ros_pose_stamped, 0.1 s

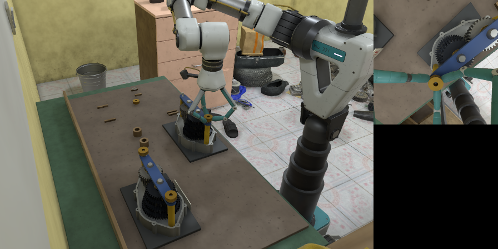R 421 -117 974, 0 0 -100, -97 -25 0, 22, tips 0 -18 166, 15 10 166, -12 10 165. Base. Camera 912 559 1563, -42 -70 -57, -86 51 1
pose: {position: {x: 0.4207, y: -0.1171, z: 0.9736}, orientation: {x: -0.790, y: 0.613, z: -0.001, w: 0.002}}
gripper: {position: 0.0220}
thumb: {thumb_x: 0.0000, thumb_y: -0.0184, thumb_z: 0.1656}
index: {index_x: 0.0153, index_y: 0.0100, index_z: 0.1660}
middle: {middle_x: -0.0118, middle_y: 0.0101, middle_z: 0.1655}
base: {forward: 0.0000, left: 0.0000, turn_left: 0.000}

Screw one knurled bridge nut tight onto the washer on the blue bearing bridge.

pose: {position: {x: 0.4245, y: -0.1161, z: 0.9745}, orientation: {x: -0.573, y: 0.819, z: 0.000, w: 0.002}}
gripper: {position: 0.0068}
thumb: {thumb_x: 0.0000, thumb_y: -0.0123, thumb_z: 0.1623}
index: {index_x: 0.0083, index_y: 0.0037, index_z: 0.1625}
middle: {middle_x: -0.0024, middle_y: 0.0012, middle_z: 0.1589}
base: {forward: 0.0000, left: -0.0002, turn_left: 0.000}
